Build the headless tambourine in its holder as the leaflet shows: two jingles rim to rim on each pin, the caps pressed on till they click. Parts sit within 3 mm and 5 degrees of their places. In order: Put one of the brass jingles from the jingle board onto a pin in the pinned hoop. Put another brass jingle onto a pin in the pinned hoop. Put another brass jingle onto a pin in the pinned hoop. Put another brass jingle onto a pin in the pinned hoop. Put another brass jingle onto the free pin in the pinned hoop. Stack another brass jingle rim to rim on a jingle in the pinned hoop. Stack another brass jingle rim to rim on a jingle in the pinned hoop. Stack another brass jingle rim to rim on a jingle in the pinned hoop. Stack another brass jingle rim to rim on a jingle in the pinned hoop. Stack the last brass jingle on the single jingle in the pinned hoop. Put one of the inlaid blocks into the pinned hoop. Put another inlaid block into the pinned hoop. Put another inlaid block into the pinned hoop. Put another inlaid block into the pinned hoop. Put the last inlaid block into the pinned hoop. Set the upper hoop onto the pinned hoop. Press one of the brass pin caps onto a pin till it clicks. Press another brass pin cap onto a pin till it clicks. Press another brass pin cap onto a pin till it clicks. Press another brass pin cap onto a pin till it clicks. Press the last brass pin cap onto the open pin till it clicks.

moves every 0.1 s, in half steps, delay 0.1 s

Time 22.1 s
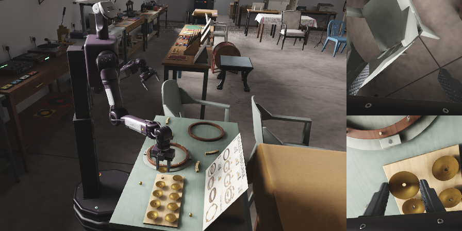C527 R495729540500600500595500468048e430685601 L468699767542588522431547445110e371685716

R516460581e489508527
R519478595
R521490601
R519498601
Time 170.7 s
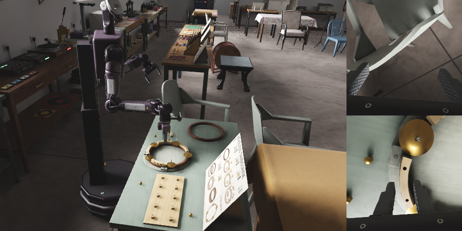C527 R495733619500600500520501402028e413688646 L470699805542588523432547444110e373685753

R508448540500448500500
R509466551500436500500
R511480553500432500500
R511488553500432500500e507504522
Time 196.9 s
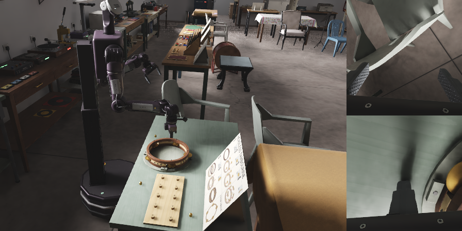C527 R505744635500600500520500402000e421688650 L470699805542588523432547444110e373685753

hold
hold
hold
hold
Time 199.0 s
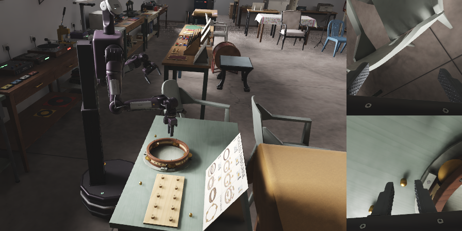C527 R504733635500600500538500408032e419688642 L470699805542588523432547444110e373685753

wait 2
R498498500500500500500
hold
R498500500
R496512498
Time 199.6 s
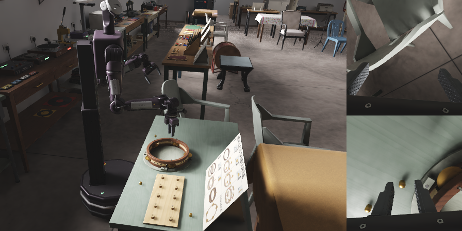C527 R505733635500600500544500410032e420688643 L470699805542588523432547444110e373685752

R494524498
R492534498
R494538500
R496534500
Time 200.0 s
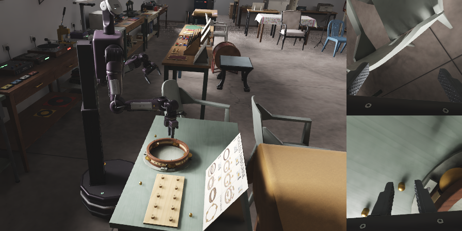C527 R504738634500600500544500410032e419688646 L470699805542588523432547444110e373685753

R498526500
R498514500
hold
hold
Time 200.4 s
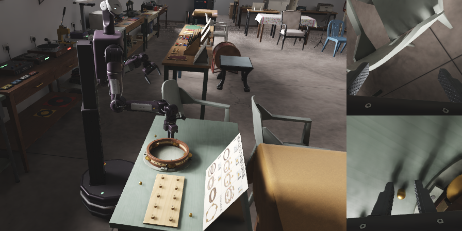C527 R504744634500600500544500410032e419689650 L470699805542588523432547444110e373685753

R498498500500500500468
hold
hold
hold
hold
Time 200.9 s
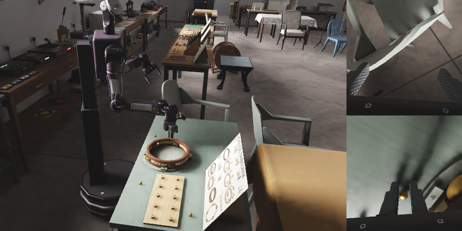C527 R504744634500600500544500410009e419689650 L470699805542588523432547444110e373685753

hold
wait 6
R498498500500500498532
hold
hold
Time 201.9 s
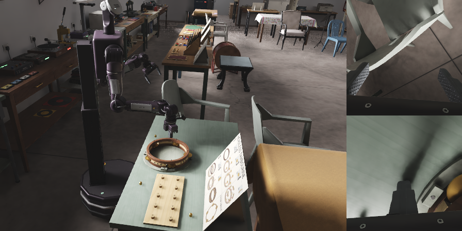C527 R504744634500600500544500410000e419689651 L470699805542588523432547444110e373685753

hold
hold
hold
hold
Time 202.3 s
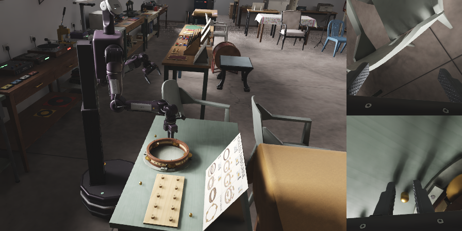C527 R504744634501600500544500410032e419689651 L470699805542588523432547444110e373685753

hold
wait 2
R500486500
R502474502
R502462502
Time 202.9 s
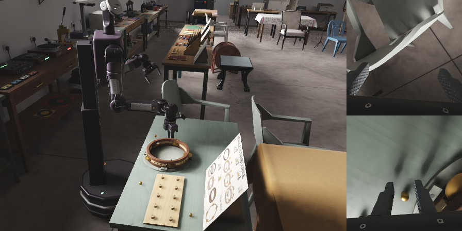C527 R504742634501600500544500410032e419689650 L470699805542588523432547444110e373685753

R502456502
R500462502
R500472500
R500484502
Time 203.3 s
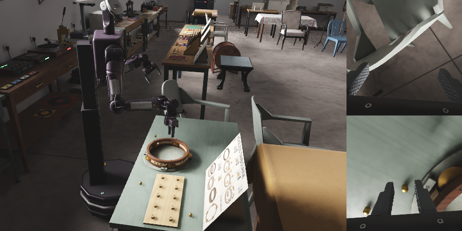C527 R505734635501600500544500410032e419688644 L470699805542588523432547444110e373685752

hold
R498498500
hold
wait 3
R500500498
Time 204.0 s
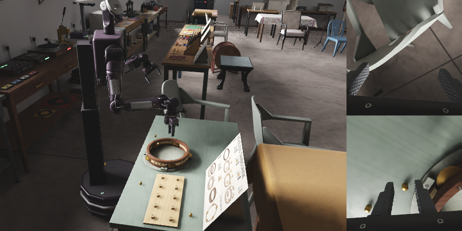C527 R505733635501600500544500410032e420688643 L470699805542588523432547444110e373685753

hold
R498498500
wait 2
R494498498
R490498497
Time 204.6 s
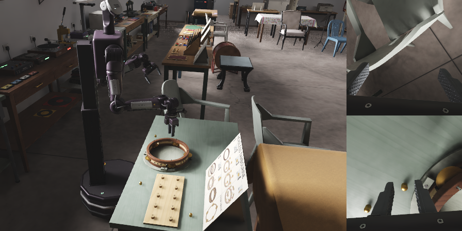C527 R505733635501600500544500410032e420688643 L470699805542588523432547444110e373685753

hold
hold
hold
R496512496
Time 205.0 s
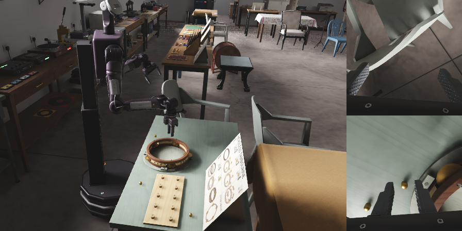C527 R504733634501600500544500410032e419688643 L470699805542588523432547444110e373685753

R494526492
R494536492
R494538492
R496534496
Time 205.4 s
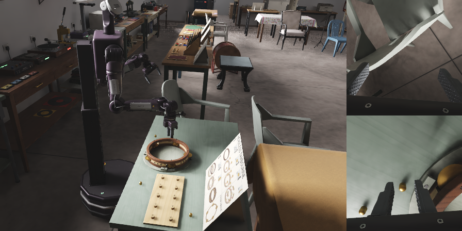C527 R504738633500600500544500410032e419688646 L470699805542588523432547444110e373685753

R498526498
R498526500500498502468
hold
hold
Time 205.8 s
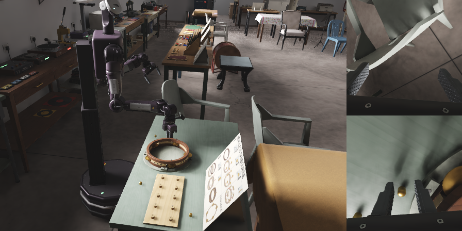C527 R503743632500600500544500410031e419688650 L469699805542588522432547444110e373685753

hold
hold
hold
hold
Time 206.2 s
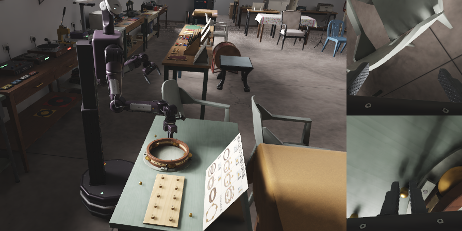C527 R503744632500600499545500411007e419689649 L470699805542588523432547444110e373685753

hold
hold
hold
hold
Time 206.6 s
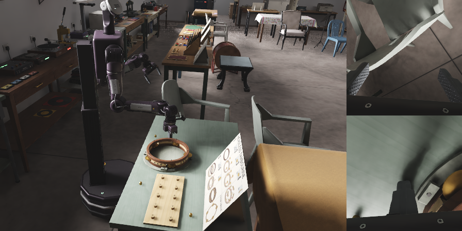C527 R503744632500600500545500411000e419689650 L470699805542588523432547444110e373685752

hold
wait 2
R498498500500500500532
hold
hold
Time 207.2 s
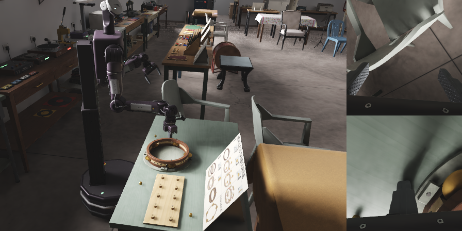C527 R503744632500600500545500411000e419689650 L470699805542588523432547444110e373685753

hold
hold
hold
hold
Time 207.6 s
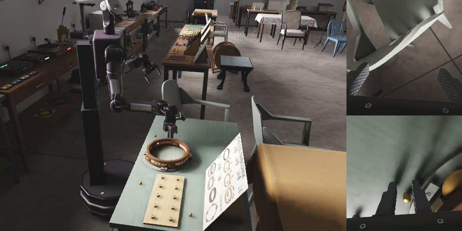C527 R503744633499600501545501411029e419689650 L470699805542588523432547444110e373685753

hold
hold
hold
hold
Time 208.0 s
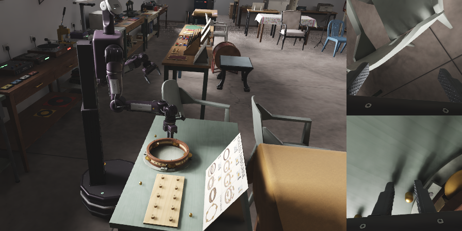C527 R503744633499600501545501411031e419689650 L470699805542588523432547444110e373685753

R502486496
R502472498
R502460502
R500456508
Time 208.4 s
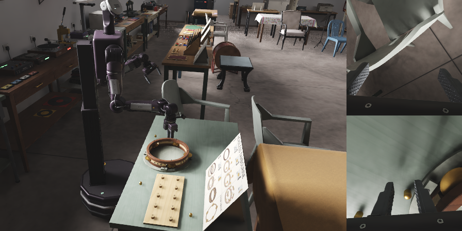C527 R504740633500600500545500411032e419688648 L470699805542588523432547444110e373685753

R500462508
R500472506e501498488
R500484504
hold
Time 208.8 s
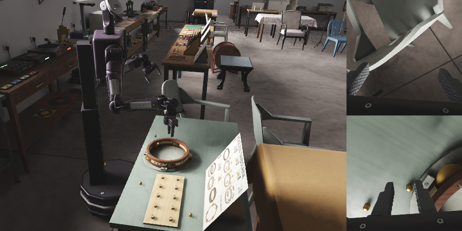C527 R504733634500600500545500411032e419688643 L470699805542588523432547444110e373685752

hold
R498478500500498500500
R498458498500490500500
R498448496500470500500
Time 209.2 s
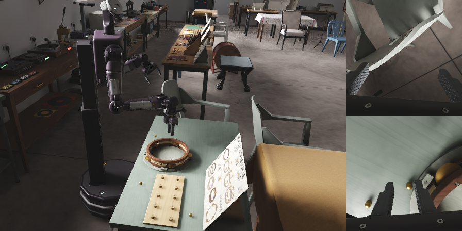C527 R504730634500600500546500411032e419688642 L470699805542588523432547444110e373685753

R496450496500448500500
R496468496500436500500
R496492494500432500500
R494524496500436500500
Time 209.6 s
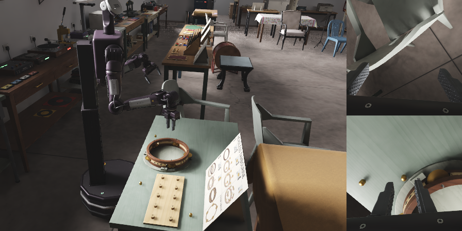C527 R504722633500600500578500437032e419687639 L470699805542588523432547444110e373685752

R496546496500444500500
R496550498500464500500
R498542500500484498500
R498524500
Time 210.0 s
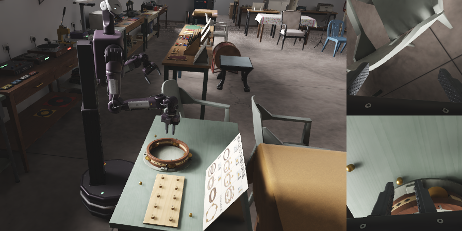C527 R503731632500600500595500468032e417688646 L470699805542588523432547444110e373685753

R498506500500500500500
hold
hold
R496510492
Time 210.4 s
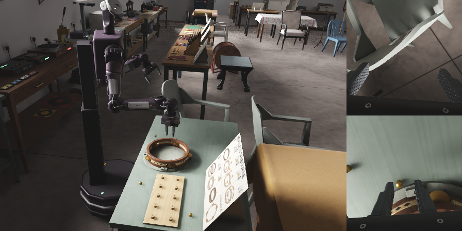C527 R503733632500600500595500469032e416688647 L470699805542588523432547444110e373685753

R495524486
R495534488
R497538490
R498534494
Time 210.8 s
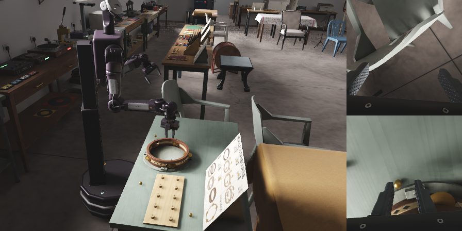C527 R503739630500600500595500469032e416689649 L470699805542588523432547444110e373685753

R498526498
R498518500
R498518498500500500468
hold
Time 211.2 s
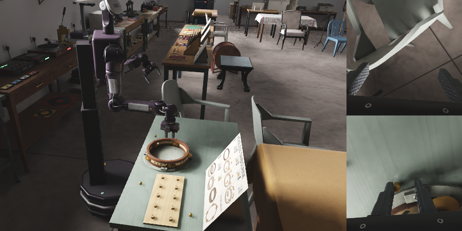C527 R503742629500600500595500468032e417688651 L469699805542588522432547444110e373685753

hold
hold
hold
hold
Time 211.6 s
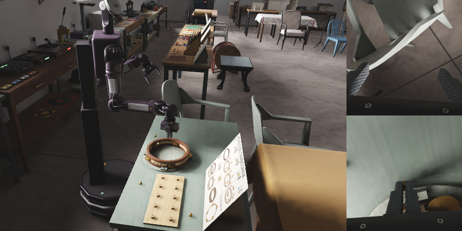C527 R503742629500600500595500468000e417689651 L469699805542588522432547444110e373685753

hold
hold
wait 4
R500518498500500500532
hold
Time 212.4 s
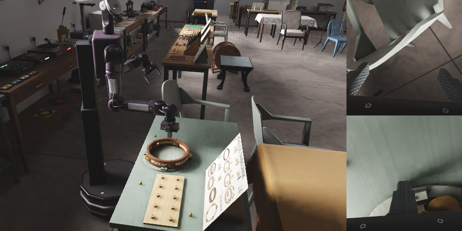C527 R503742629500600500595500468000e417689651 L469699805542588522432547444110e373685753

hold
hold
hold
hold
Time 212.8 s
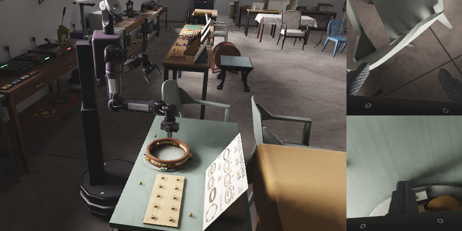C527 R503742629501600499595499469007e417689651 L469699805542588522432547444110e373685753

hold
R492518498
hold
hold
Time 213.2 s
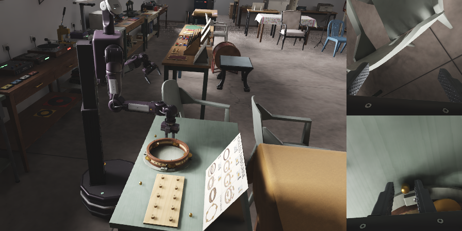C527 R503743629500600500595500469032e417689651 L470699805542588523432547444110e373685753

R498494502
R498480506
R500462508
R499454512
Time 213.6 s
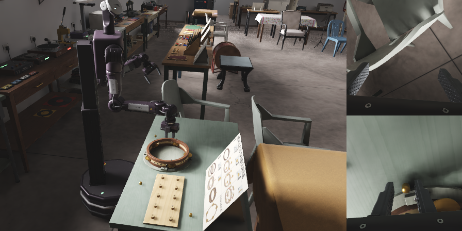C527 R503742630500600500595500469032e416689651 L470699805542588523432547444110e373685753

R499460512
R500472508
R500484504
R498494502
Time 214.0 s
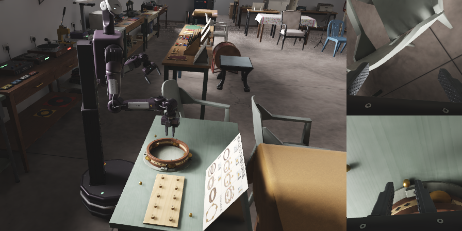C527 R503733632500600500595500468032e416688647 L470699805542588523432547444110e373685753

hold
hold
R498500496500490500500
R498500492500482500500
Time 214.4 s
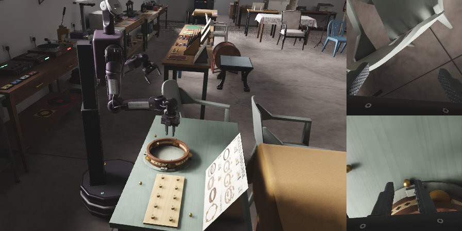C527 R503733632500600500595500469032e416688647 L470699805542588523432547444110e373685753

R497498490500478500500
R497498490500476500500
R496500492500476500500
R496500494500480500500
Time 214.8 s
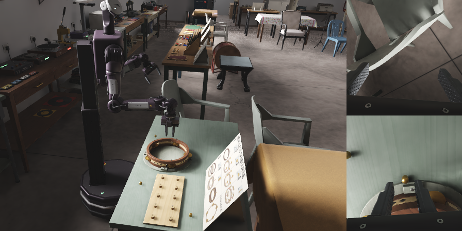C527 R503733630500600500599500486032e416688648 L470699805542588523432547444110e373685753

R498498496500488500500
R498498498
hold
hold
R498512496
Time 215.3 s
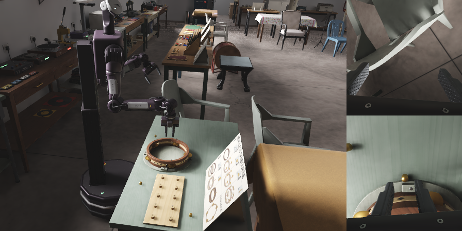C527 R503733629500600500600500494032e416688649 L470699805542588523432547444110e373685753

R500526494
R500536496
R500540496
R498534496
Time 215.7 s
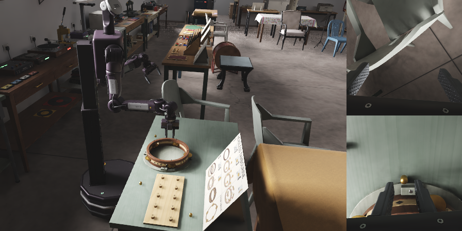C527 R503738628500600500600500494032e417689650 L470699805542588523432547444110e373685753

R498526498
R496514500
hold
hold
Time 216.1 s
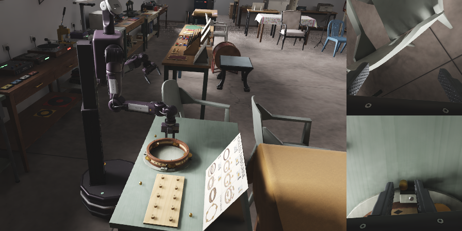C527 R503743628500600500600500494032e417689652 L470699805542588523432547444110e373685753

R496506500500500500468
hold
hold
hold
hold
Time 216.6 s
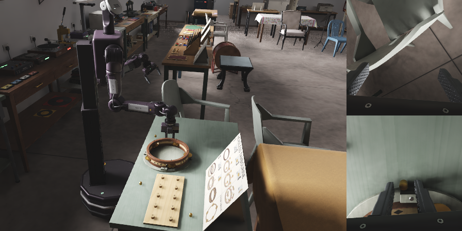C527 R503743628501600500600499495024e417689652 L470699805542588523432547444110e373685753

hold
hold
hold
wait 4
R498488498
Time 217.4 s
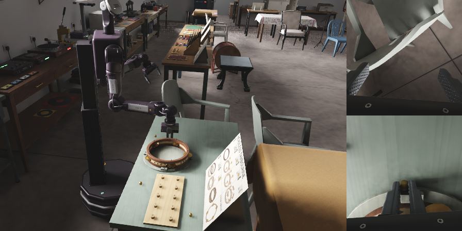C527 R503743628500600500600500494013e417689652 L470699805542588523432547444110e373685753

R498468498
R498442498
R500422498
R507422490
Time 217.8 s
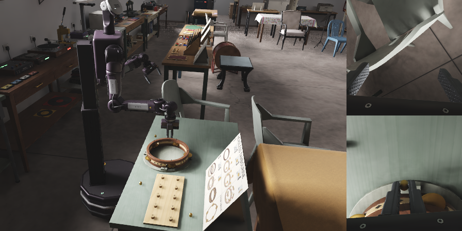C527 R503734628500600499600500494013e416689650 L470699805542588523432547444110e373685753

R515432479
R532454460
R543478444
R539494450
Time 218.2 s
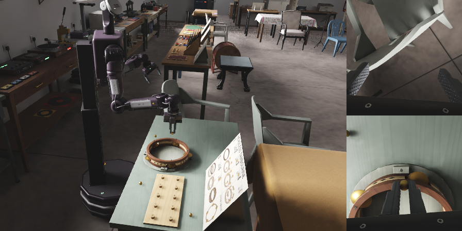C527 R508722621500600500600500494013e423688644 L470699805542588523432547444110e373685753

R526498465
R511498483
R500496496
hold
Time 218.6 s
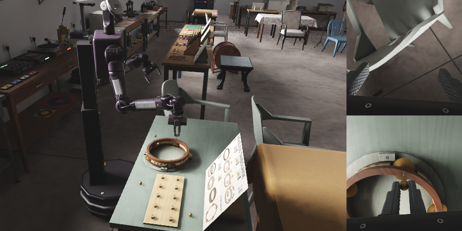C527 R514722614500600500600500494013e431686642 L470699805542588523432547444110e373685752

hold
hold
hold
R500510506
R499520512
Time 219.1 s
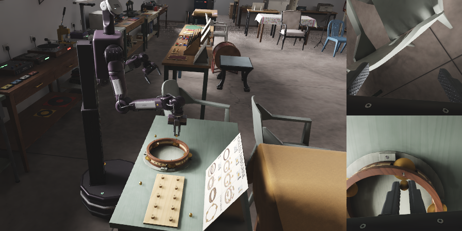C527 R513722614500600500600500494013e430686642 L470699805542588523432547444110e373685752

R497518510
R498514504
R498510502
R498508500
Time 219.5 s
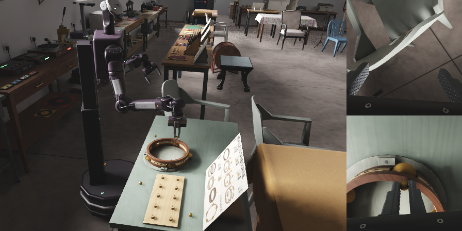C527 R514726616500600500600500494013e430687644 L470699805542588523432547444110e373685752

R498510500
R498514500
R498516498
R498514498
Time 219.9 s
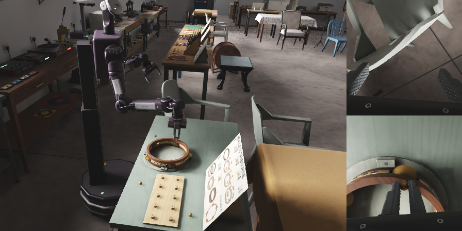C527 R514728616500600500600500494013e430687644 L470699805542588523432547444110e373685753

R498514498
hold
hold
R498508498
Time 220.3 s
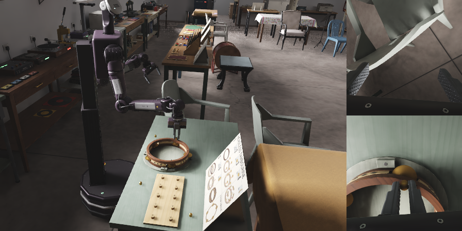C527 R514728616500600500600500494013e430687644 L469699805542588523432547444110e373685753

R498502498
R498496498
R498490498
R498488498
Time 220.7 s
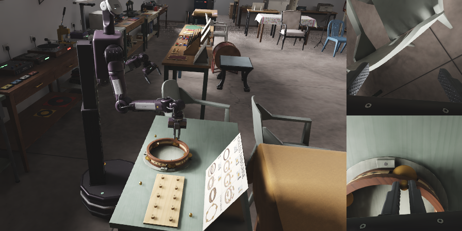C527 R514728616500600500600500494013e430687644 L470699805542588523432547444110e373685753

hold
hold
hold
R498502500
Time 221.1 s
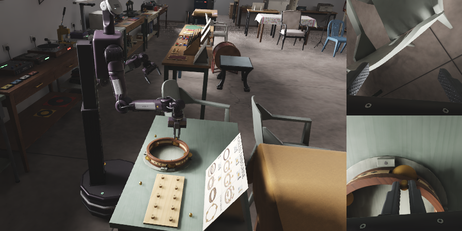C527 R514727616500600500600500494013e430687644 L470699805542588523432547444110e373685752

R498506500500500500515
R498504500
hold
hold
